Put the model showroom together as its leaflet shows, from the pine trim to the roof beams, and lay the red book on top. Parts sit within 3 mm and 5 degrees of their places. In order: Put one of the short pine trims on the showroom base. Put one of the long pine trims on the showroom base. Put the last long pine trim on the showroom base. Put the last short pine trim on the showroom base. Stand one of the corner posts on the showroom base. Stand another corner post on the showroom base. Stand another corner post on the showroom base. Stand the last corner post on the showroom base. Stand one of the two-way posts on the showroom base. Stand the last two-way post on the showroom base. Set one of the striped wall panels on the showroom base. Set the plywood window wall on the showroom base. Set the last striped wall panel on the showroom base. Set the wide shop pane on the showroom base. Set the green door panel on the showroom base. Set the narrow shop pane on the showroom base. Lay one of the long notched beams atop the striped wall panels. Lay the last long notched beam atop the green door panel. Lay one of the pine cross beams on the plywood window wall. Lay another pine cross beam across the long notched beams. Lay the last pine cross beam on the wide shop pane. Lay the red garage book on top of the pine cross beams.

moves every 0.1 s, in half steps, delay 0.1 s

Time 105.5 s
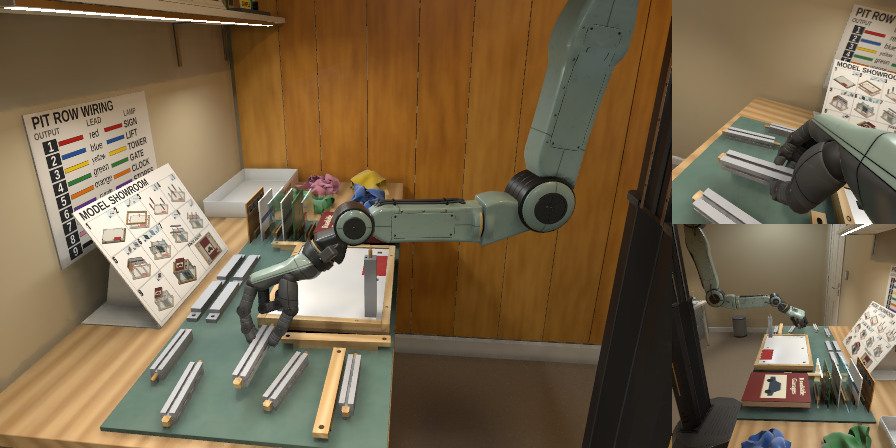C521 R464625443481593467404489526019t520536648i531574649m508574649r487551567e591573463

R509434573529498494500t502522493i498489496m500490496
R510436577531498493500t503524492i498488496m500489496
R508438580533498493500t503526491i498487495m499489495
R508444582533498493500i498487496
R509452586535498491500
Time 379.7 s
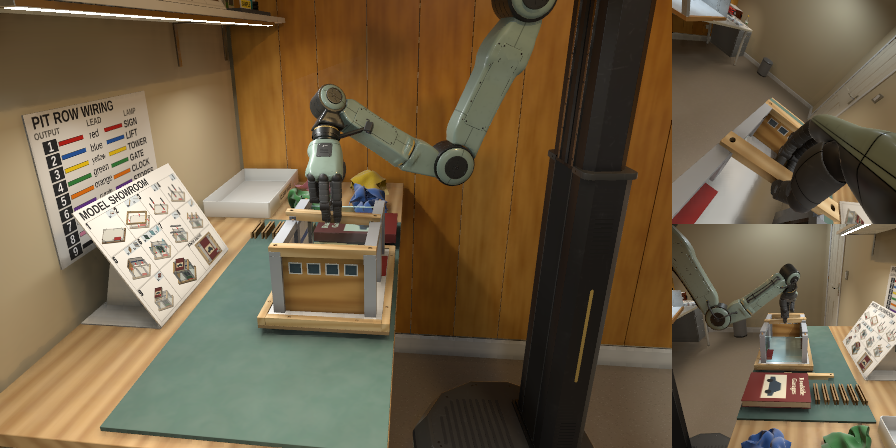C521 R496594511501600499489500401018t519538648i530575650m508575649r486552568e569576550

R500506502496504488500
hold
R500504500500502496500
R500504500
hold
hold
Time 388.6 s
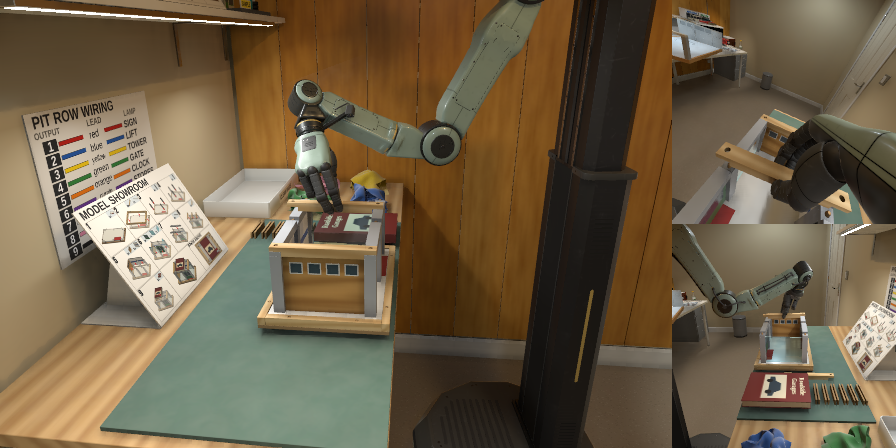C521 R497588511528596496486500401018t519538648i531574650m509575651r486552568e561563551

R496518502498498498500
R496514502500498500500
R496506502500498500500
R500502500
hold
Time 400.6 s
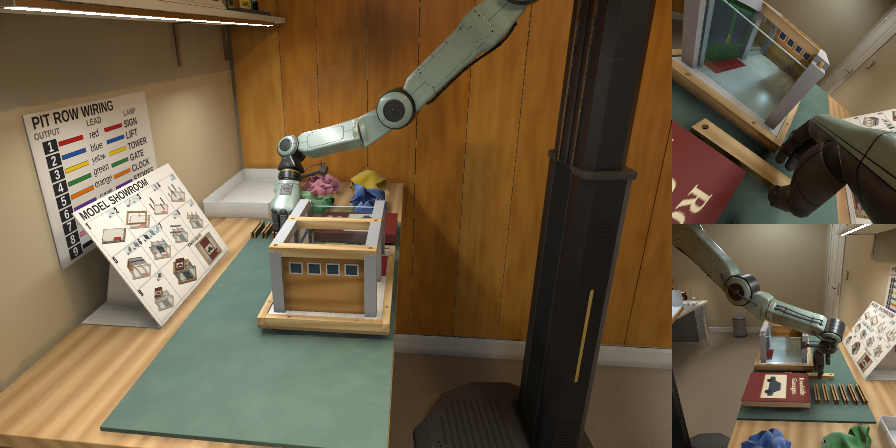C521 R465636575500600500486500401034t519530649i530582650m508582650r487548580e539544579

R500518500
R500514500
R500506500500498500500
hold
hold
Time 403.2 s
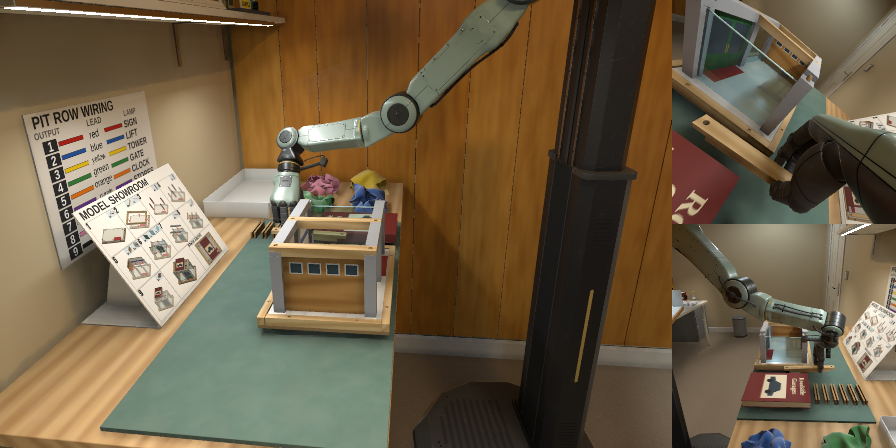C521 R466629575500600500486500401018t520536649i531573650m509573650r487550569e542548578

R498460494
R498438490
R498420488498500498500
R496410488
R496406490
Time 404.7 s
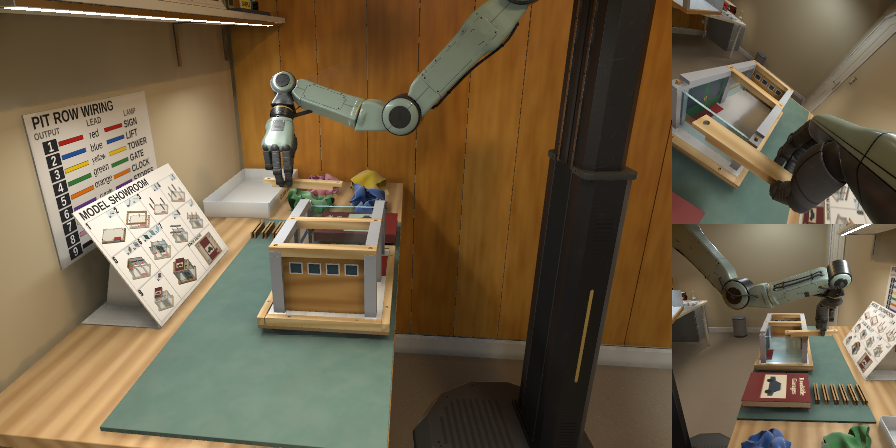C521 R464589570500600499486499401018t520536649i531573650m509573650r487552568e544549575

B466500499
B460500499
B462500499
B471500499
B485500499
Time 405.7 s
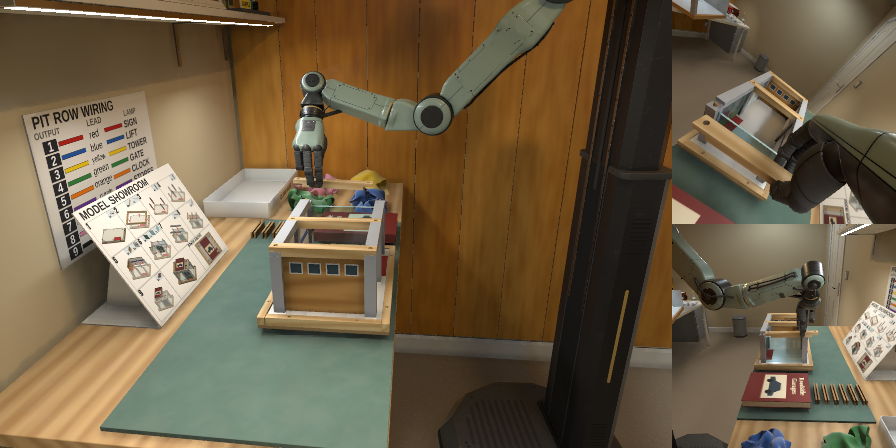C521 R484589569500600499485499401018t520536649i531573650m509573650r487552568e564549574

hold
hold
hold
hold
R508496486
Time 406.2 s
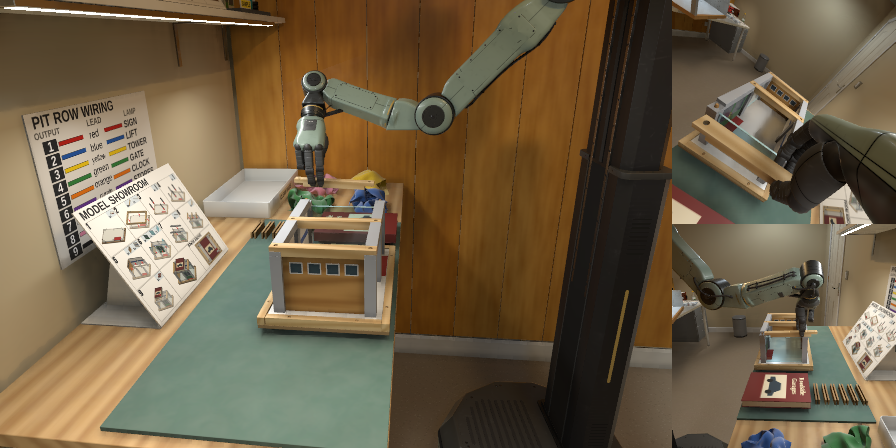C521 R485589569500600499485499401018t520536649i531573650m509573650r487552568e564549574

R511494468500498498500
R515496448500498496500
R516496436500498494500
R516502438
R513508452498498496500
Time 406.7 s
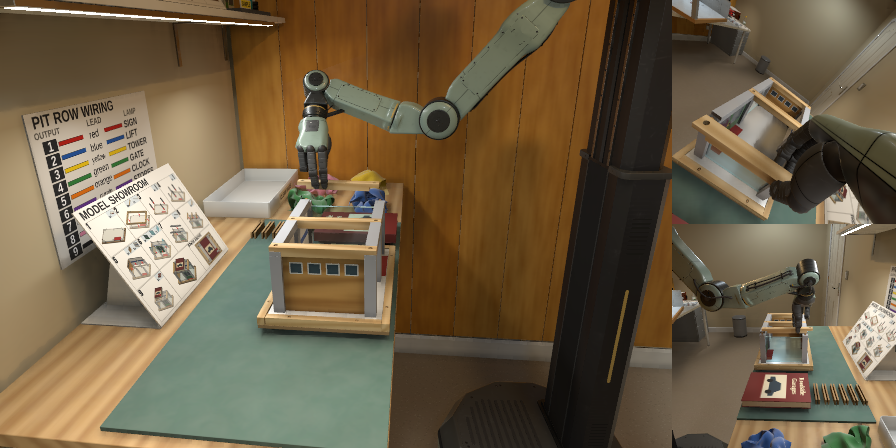C521 R489588557503600499487499401018t520536649i531573650m509573650r487552568e567553568

R509512472
R504512488
R500508498
R500502500
hold
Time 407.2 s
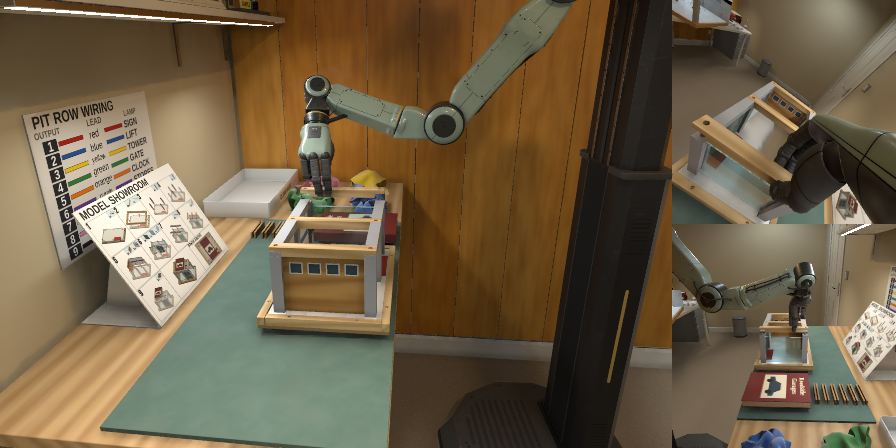C521 R490591551505600498487499401018t520536649i531573650m509573650r487552568e568554566

hold
hold
R500504500
R500510500
R502514500500502502500
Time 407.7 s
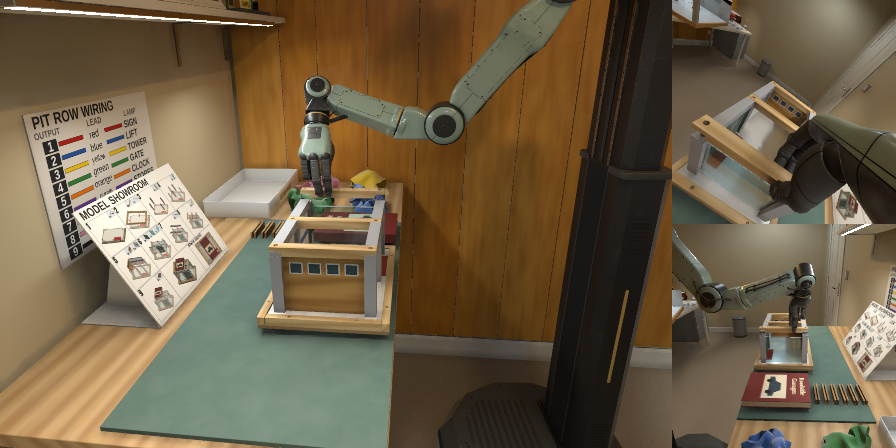C521 R490592551505600498487498401018t520536649i531573650m509573650r487552568e568554566

R502512500
hold
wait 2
Rt503526492
R500500500
hold
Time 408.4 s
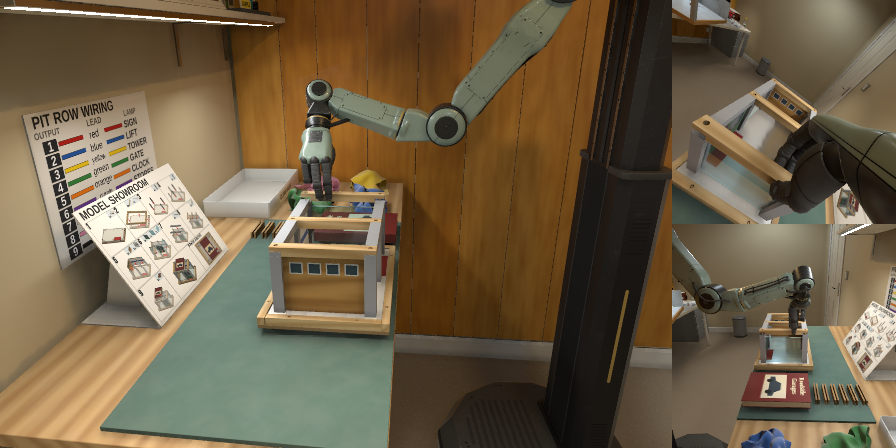C521 R490593551503600498487498401018t520536649i531573650m509573650r487552568e569555566

hold
R500502500
R500504500500498500500
R500506500
R500506500
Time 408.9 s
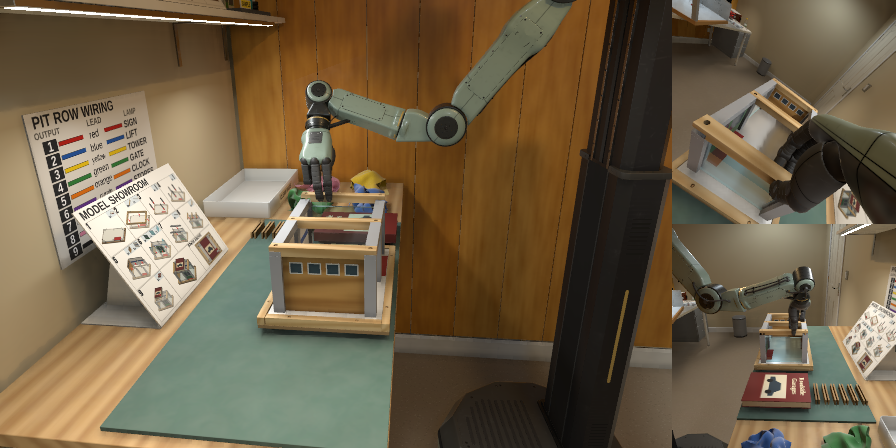C521 R490594551503600498487498401018t520536649i531573650m509573650r487552568e569555566

R500506500
R500506500
R500506500
R500504500
R500502500
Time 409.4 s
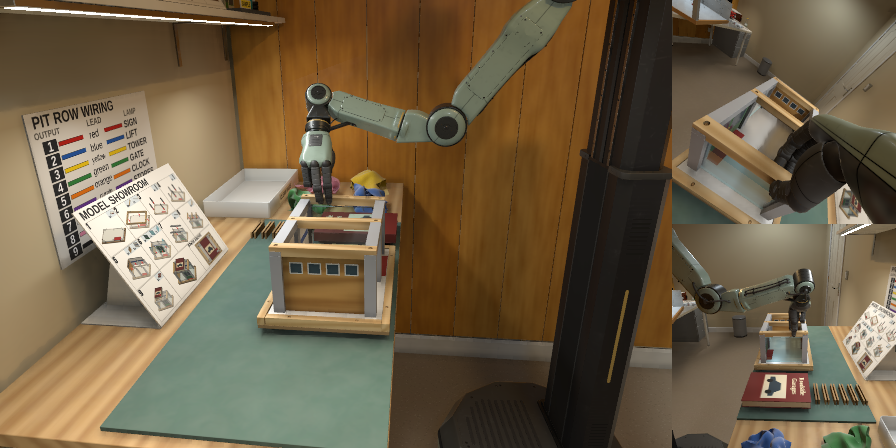C521 R490596551503600498487498401018t520536649i531573650m509573650r487552568e570555566

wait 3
Rt503526491m498488495
hold
hold
R500504500
R500508498t502520494i498490497m500491497
R500506498500500498500t501507498i499497499m500497499
Rt500499500i500501500m500500499
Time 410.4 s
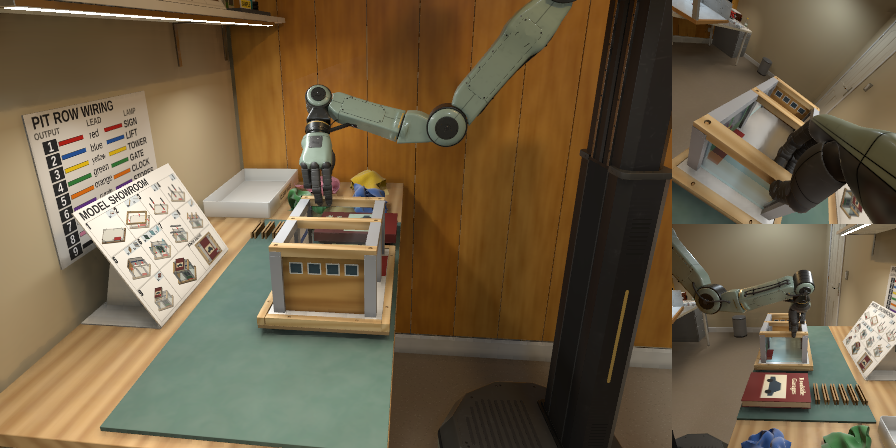C521 R490597551504600498487498401019t520536649i531573650m508573650r487552568e569555566

Rm500501500
Ri500501500
Rt500499500i500501500m500501500
Rt500498500i500503500m500503500
R500500500t500494500i500507500m500509500r500498503
Rt500493500i500508500m500509500r500497507
Rt500496500r500497508
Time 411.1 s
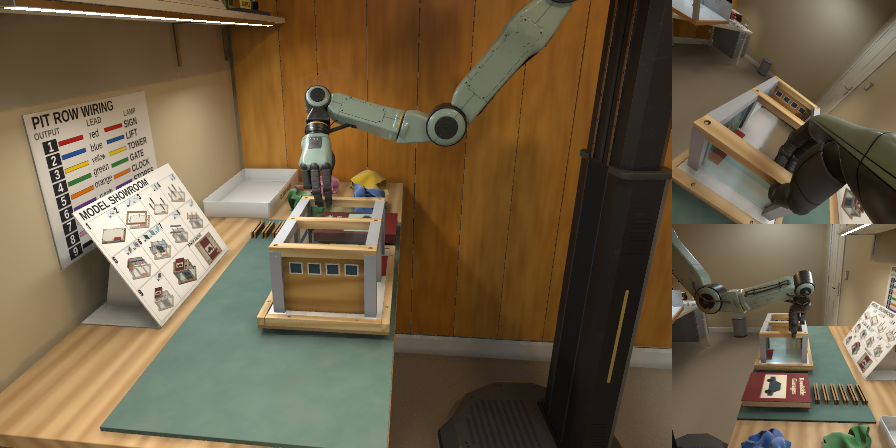C521 R490597551504600498487498401031t520530649i531580650m508580650r487551570e569555566

Rt500500499r500499507
Rt500502500r500499505
Rr500500503
Rm500499499
Rr500500501
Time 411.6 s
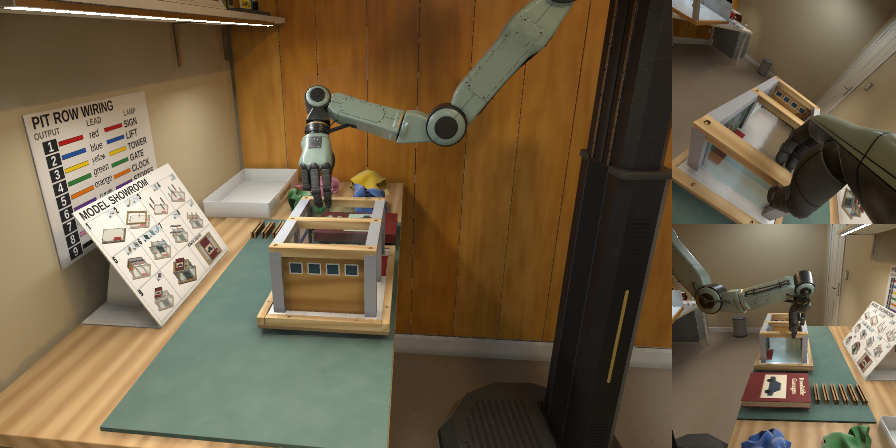C521 R490597551504600498487498401036t520529649i531584650m508583650r487548579e569555566

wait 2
R500490502
R500478502500502500500
R498470506500510500500
R498470510500518500500t500498500i500501500m500502501
R496474516500528500500t500495500i500504500m500505501
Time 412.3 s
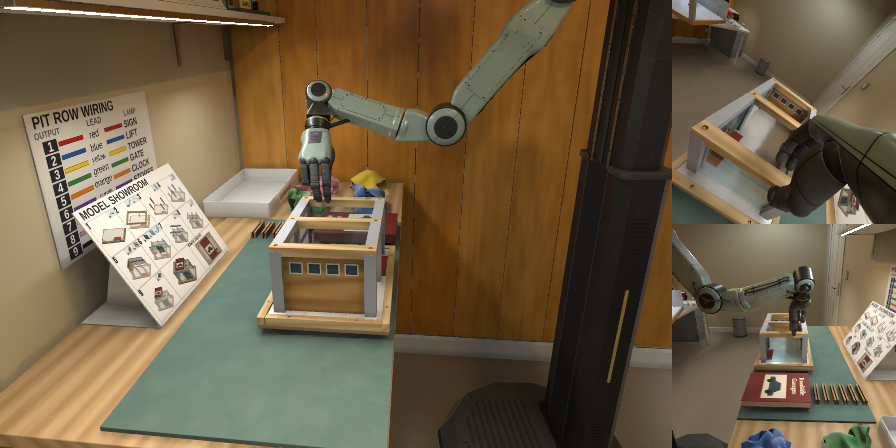C521 R490592552504600498482498402036t520529649i531584650m508583649r487548580e570555566

R495478520500534500500t500492500i500508500m500508500
R495478522502536500500t500490500i500510500m500510500
R497480522502536500500
R495486522500536500500
R495492522500536500500
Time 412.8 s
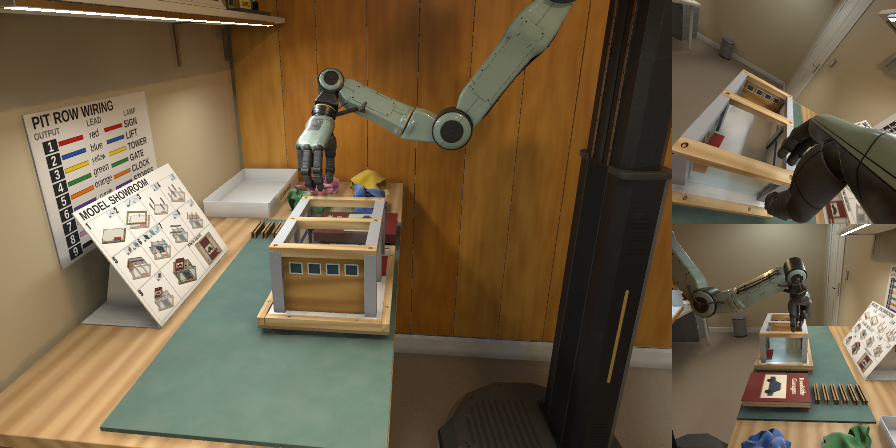C521 R489586558503600497452499413058t520518649i531595650m508595650r487548580e576559568

R497496522502536500500
R495498522502536500500
R495500522500536500500
R497500522500536500500
R497500522502536500500
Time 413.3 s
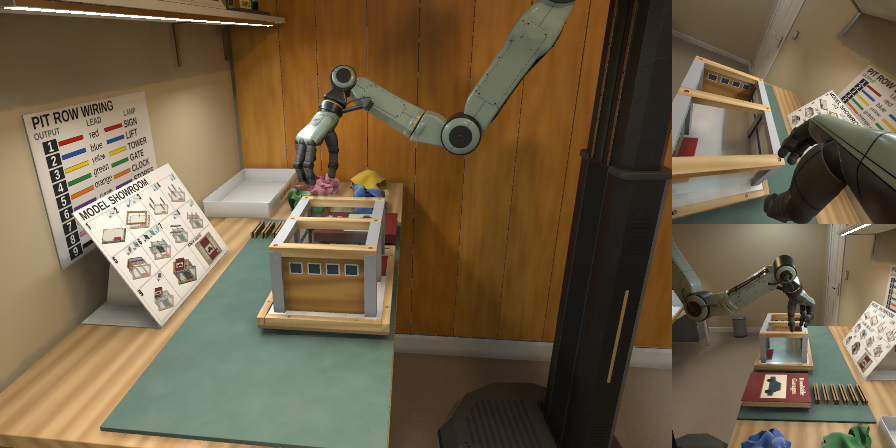C521 R487585564503600496424500435059t520517649i531595650m508595650r487548580e582562567

R495500522502536500500
R495500520502536500500
R495502520502536500500
R495500522502536500500
R495498522502536500500
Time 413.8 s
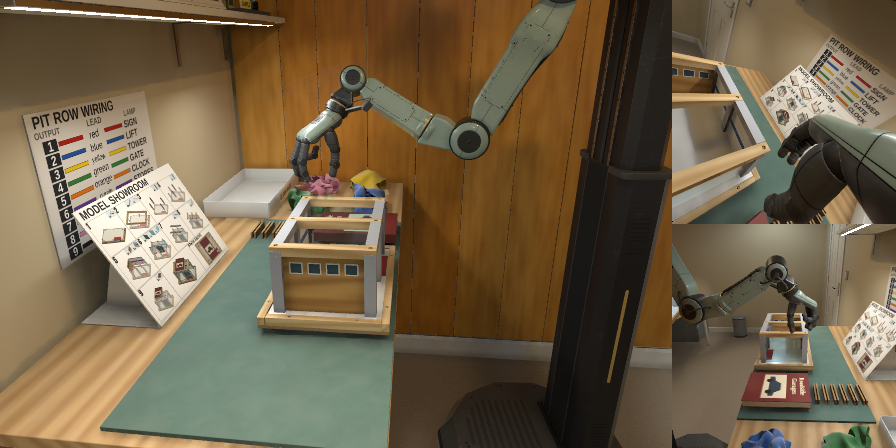C521 R486585570502600496406501465059t520517649i531595650m508595650r487548580e586564565

R497500520502536500500
R497502520502536500500
R495500522502536500500
R495500522502536500500
R495500522502536500500
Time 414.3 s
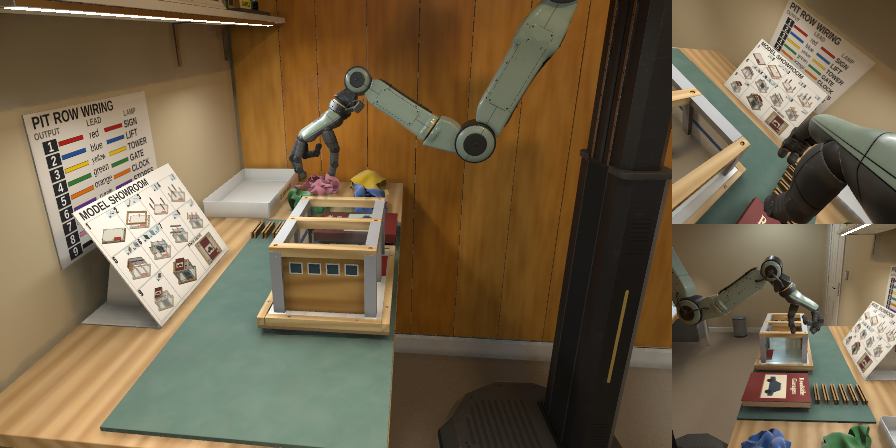C521 R484585576501600497400501500059t520517649i531595650m508595650r487548580e588566563

R495500522502536500500
R497500522502536500500
R497500522502536500500
R495502520502536500500
R495504520502536500500
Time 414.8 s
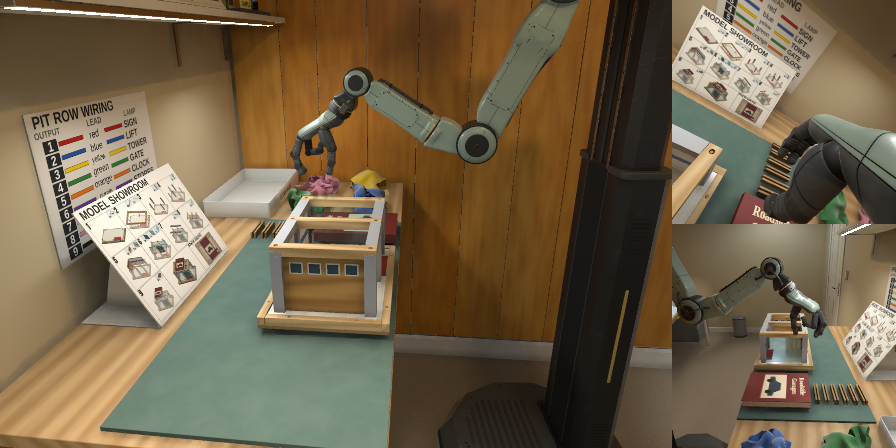C521 R483585583500600497406501534059t520517649i531595650m508595650r487548580e588566562

R495512522502536500500
R495520522502536500500
R495526520502536500500
R495530520502536500500
R495534522502536500500
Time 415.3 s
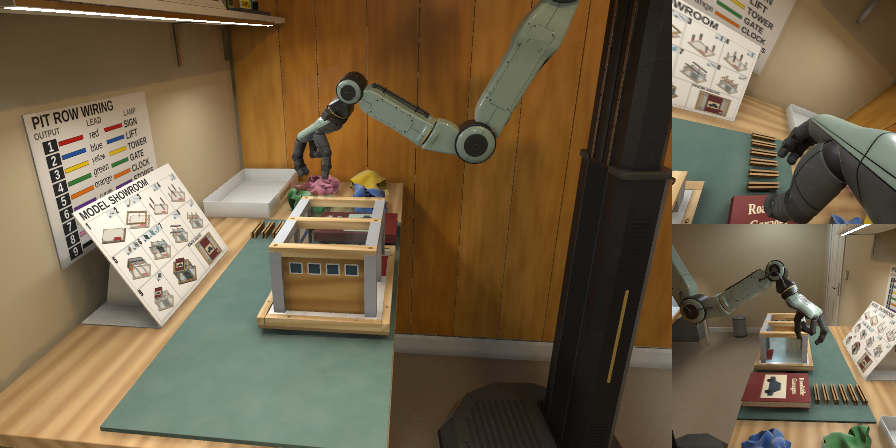C521 R481591589500600498424501565059t520517649i531595650m508595650r487548580e586565560

R495538522502536498500
R495540522502536498500
R495540522502536500500
R495542522502536500500
R497544520502536500500
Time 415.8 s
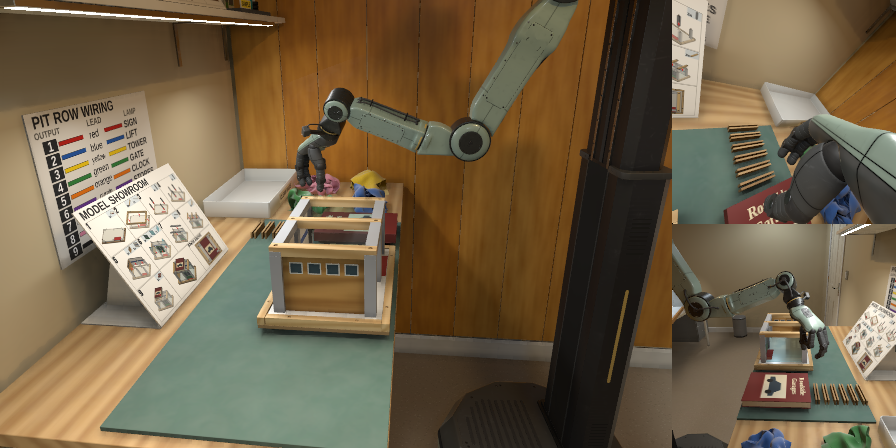C521 R480601595500600499451501587059t520517649i531595650m508595650r487548580e581562560

R497546520502536500500
R495548522500536500500
R495548522500536500500
R495548520502536500500
R496548516502530500500
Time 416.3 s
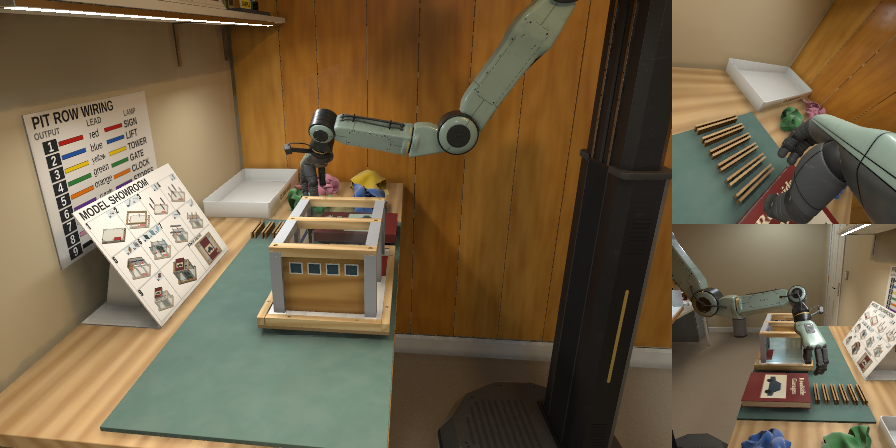C521 R478615601500600499484501599059t520517649i531595650m508595650r487548580e572557561

R496546514502524500500
R498536508502514500500
R500524504500506500500
R500512500
hold
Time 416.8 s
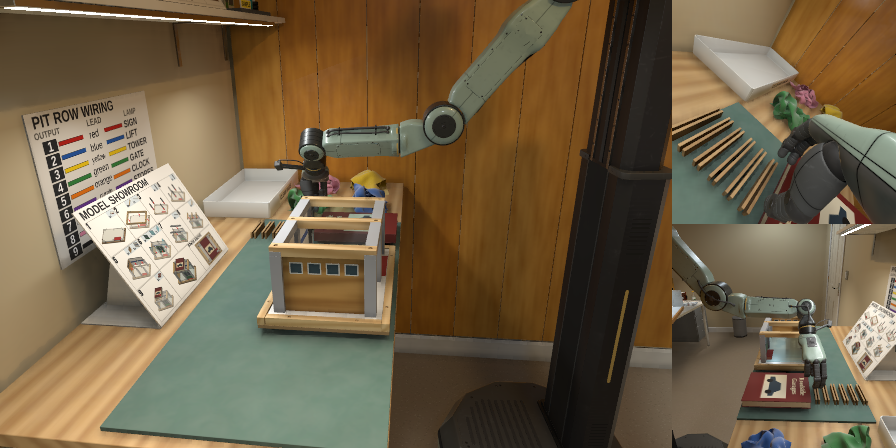C521 R478625604500600500500500600059t520517649i531595650m508595650r487548580e566553562

hold
hold
hold
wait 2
R500508502
R500518502
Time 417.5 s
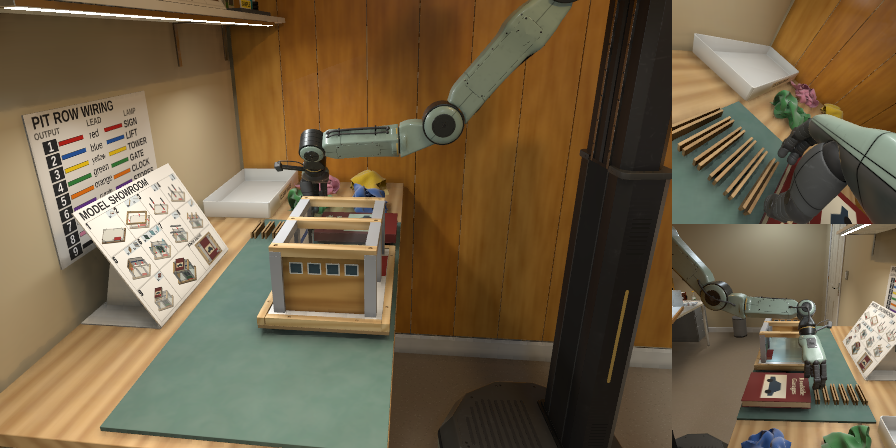C521 R478626604500600500500500600059t520517649i531595650m508595650r487548580e566553562

R500526502
R500530502
R500526502
R502520502
R510510500
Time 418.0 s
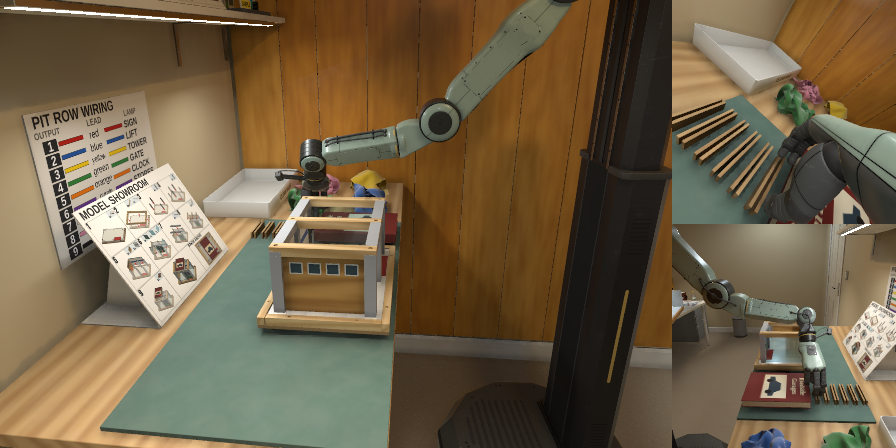C521 R478633604500600500500500600059t520517649i531595650m508595650r487548580e564551562

R522504497
R532500495
R540500495
R544500495t497499500
R546500493
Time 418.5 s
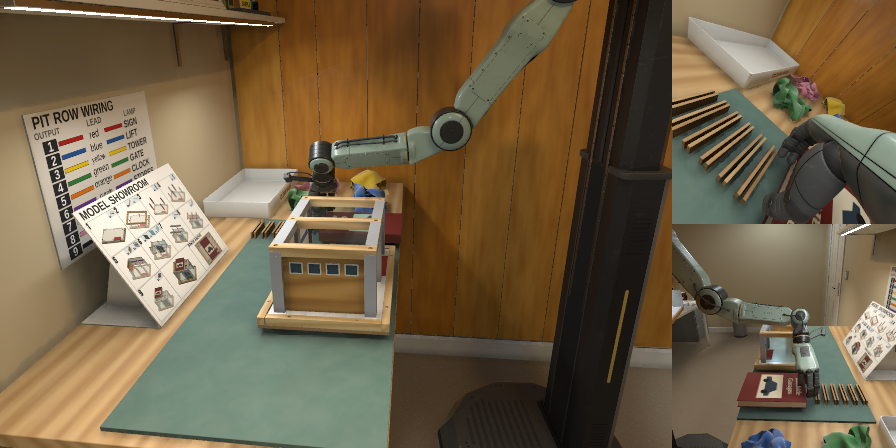C521 R485633603500600500500500600059t522517649i531595650m508595650r487548580e574558561

R546500493t496498499m500501499
R544502495
R538502495t496498499
R528498497t496499500
R514484498m499500500
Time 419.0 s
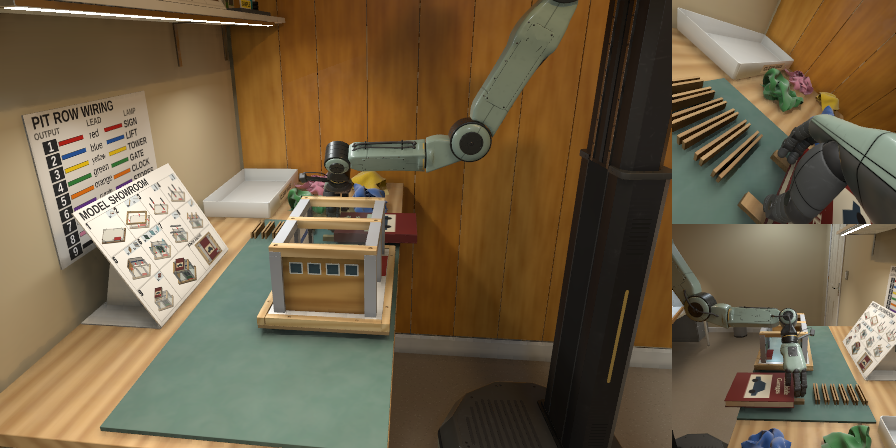C521 R495633602500600500500500600060t520516648i531595650m509596649r487548580e584564559

R502466500
R496460500
R494464500t501500500
R496478500t502501500
hold
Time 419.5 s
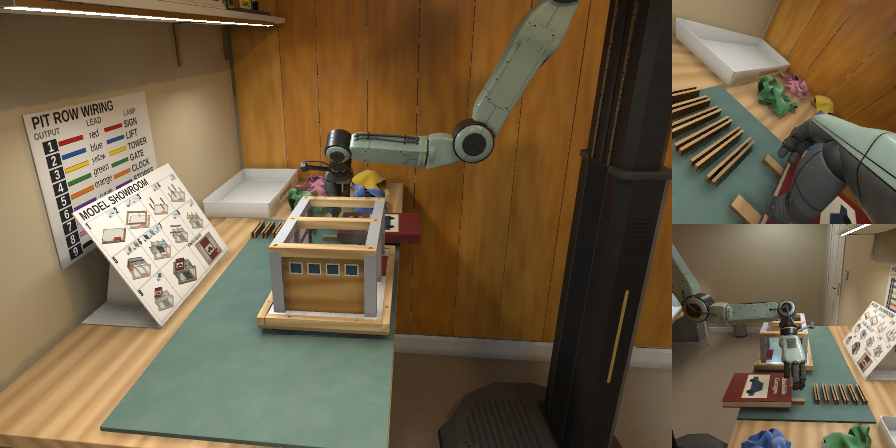C521 R495624602500600500500500600061t518516648i531595650m508596649r487548580e585564559

hold
R500496500500496496500t501502501i500498500m501499501
R498490500500488494500t501505501i500495500m501496501
R498482500502478490500t500505500i500495500m500495500
R500478498502472486500t500505500i500496500m500495500
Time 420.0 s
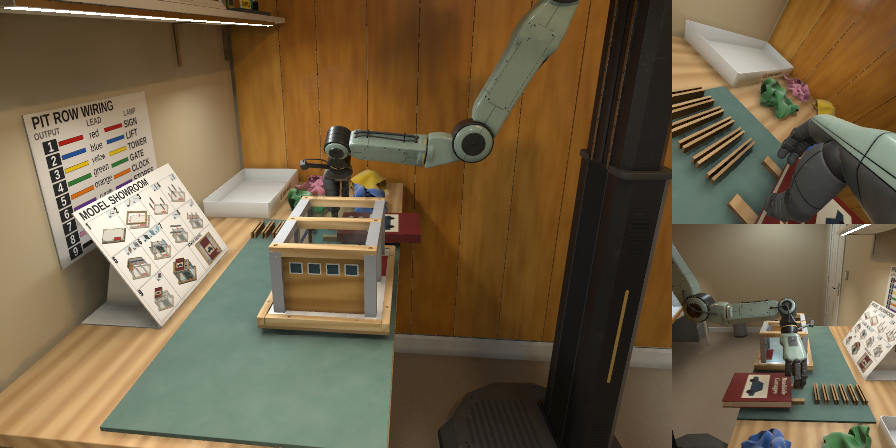C521 R495622602505600501491500600052t520520649i531591650m508593650r487548580e585564559

R498476498500470484500t500503499m500498499
R498478498502468484500t501508499i499495499m500496499r500500498
R498478496502466484500t500499500i500499500m500499500r500500501
R500478496502466484500t500503500i500498500m500498500r500500499
R498478498502468484500t499497500i500502500m500500501r500500501
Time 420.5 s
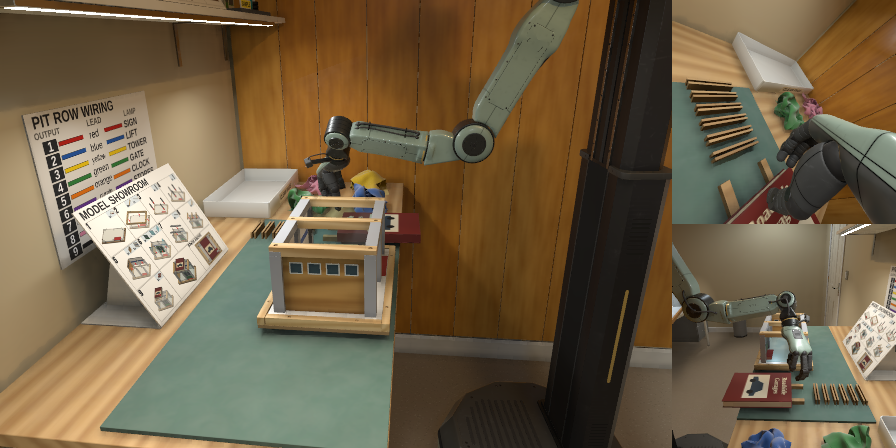C521 R495616601519598506460502592044t520525649i531587650m508589649r487548579e585564559

R498480496504468484500t500499500i500501500
R498480496504468484500
R500482496504468484500
R500482496504468484500
R500484496506468484500
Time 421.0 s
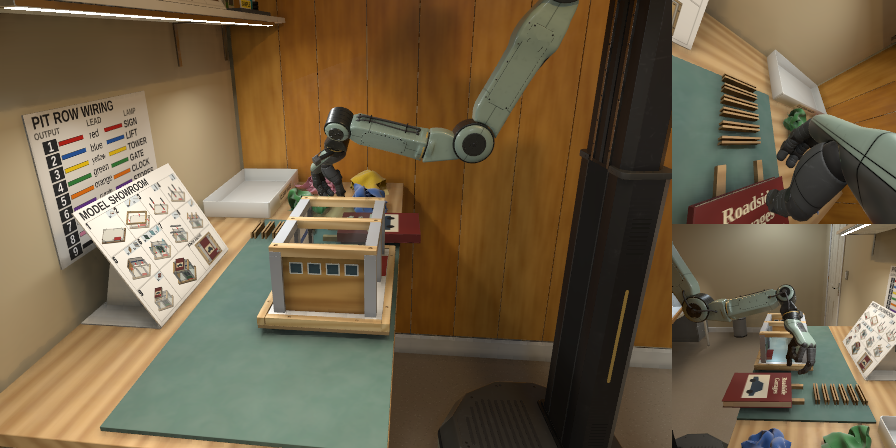C521 R495610601531593517435508575046t520524649i531589650m508589650r487548580e585564559

R500484496506468486500
R500484494506466486500
R500488494506466484500
R500490494506468484500
R500494494508470484500
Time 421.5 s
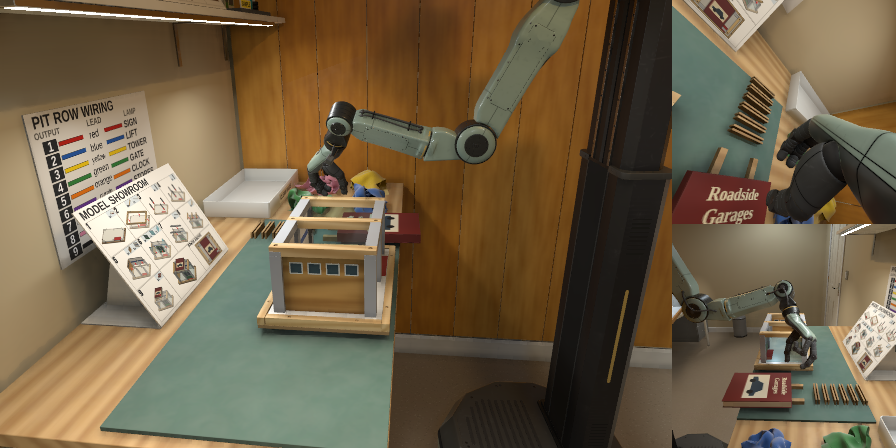C521 R496606600537587534416515552046t520524649i531589650m508589650r487548580e586565558

R502496496508468484500
R502498496508468484500
R502500496510468486500
R502502494510468486500
R502504494510468486500
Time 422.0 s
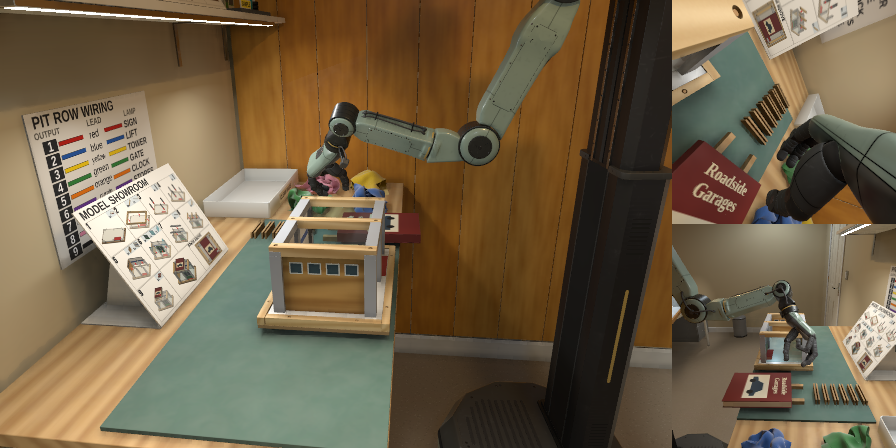C521 R496605600536577552407525526046t520524649i531589650m508589650r487548580e588566557

R502502494510468486500
R504502496510470484500
R504502496512470484500
R504502496512468486500
R504502496512468486500
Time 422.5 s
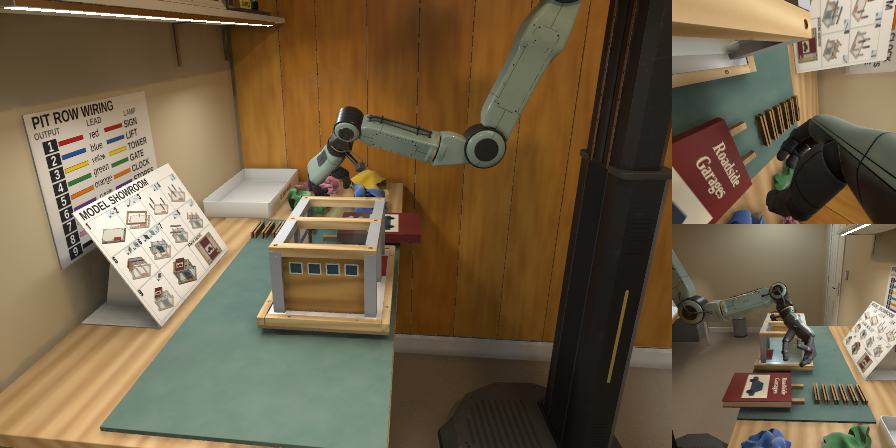C521 R496606599527566570407538500046t520524649i531589650m508589650r487548580e592568556

R504502496512470486500
R504504494512470486500
R504504494514468486500
R504502496514468486500
R506502498514470486500
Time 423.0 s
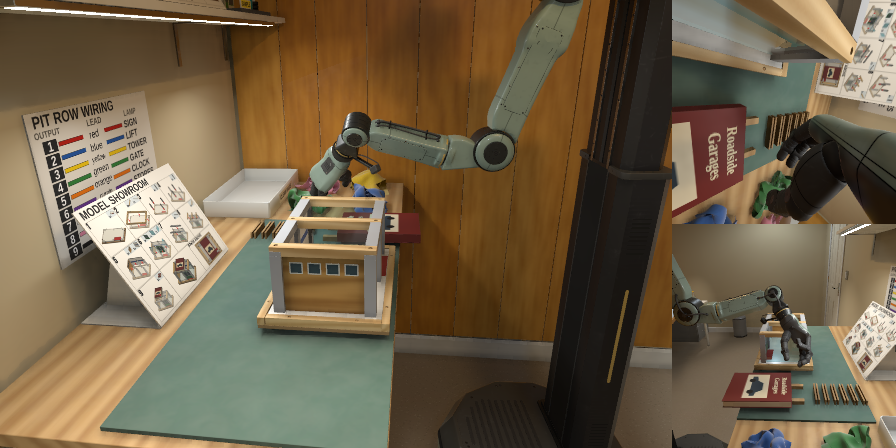C521 R497606598512554584417552479046t520524649i531589650m508589650r487548580e597569555

R506504498514470486500
R504502498516470486500
R504502498516470488500
R506504496516470488500
R506502496518470486500
